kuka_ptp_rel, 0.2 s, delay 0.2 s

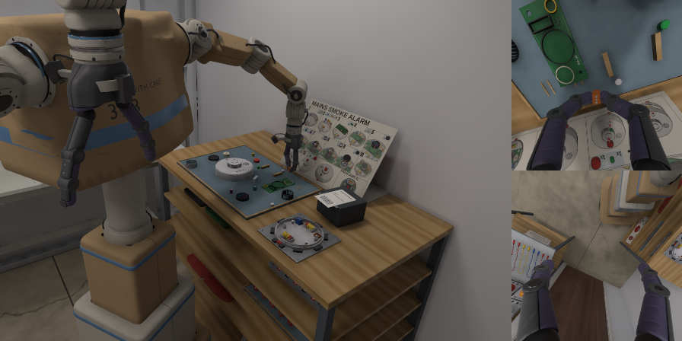R joints 151 41 -115 121 -84 46 73, 291 -287 464, 0 0 -100, 0 100 0, 126, tips 0 -74 146, 0 74 147. L joints 35 77 -73 60 -52 8 30, 216 657 48, 0 0 -100, -71 70 0, 6, tips 0 11 145, 0 -12 146. Torso joints 679. Base. Camera 657 -624 707, -37 81 -45, 90 44 5

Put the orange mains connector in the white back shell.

R: PTP_REL {A1 -0.03, A2 -0.05, A3 -0.02, A4 -0.07, A5 0.01, A6 -0.01, A7 -0.03}
L: PTP_REL {A1 2.73, A2 -1.29, A3 1.36, A4 9.27, A5 -4.30, A6 -6.51, A7 -0.94}
L: GRIP(0.0)
